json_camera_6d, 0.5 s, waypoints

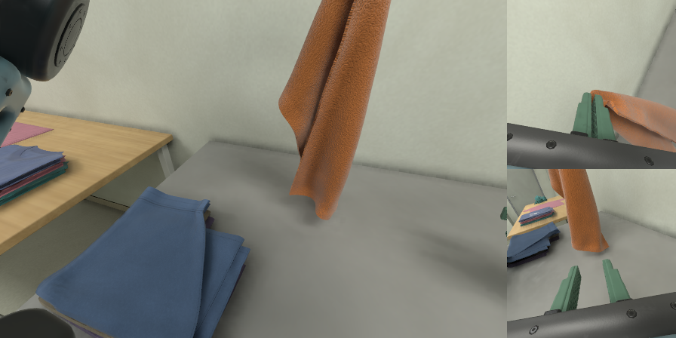R 391 81 280, -75 -14 64, 62 -46 63, 32. L 142 -325 172, 57 -9 82, 4 100 8, 3. Base. Head 20 36. Camera 395, 0 -81 -58
{"right": {"position": [0.391, 0.081, 0.280], "rotation": [-0.205, -0.878, -0.433, 0.625, -0.458, 0.632], "gripper": 0.032}, "left": {"position": [0.142, -0.325, 0.172], "rotation": [0.822, 0.017, -0.570, 0.036, 0.996, 0.082], "gripper": 0.003}, "base": [0.000, 0.000, 0.000], "head": [0.350, 0.620]}

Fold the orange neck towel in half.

{"right": {"position": [0.391, 0.081, 0.280], "rotation": [-0.205, -0.878, -0.433, 0.625, -0.458, 0.632], "gripper": 0.032}, "left": {"position": [0.142, -0.325, 0.172], "rotation": [0.822, 0.020, -0.570, 0.036, 0.996, 0.087], "gripper": 0.000}, "base": [0.000, 0.000, 0.000], "head": [0.095, 0.425]}
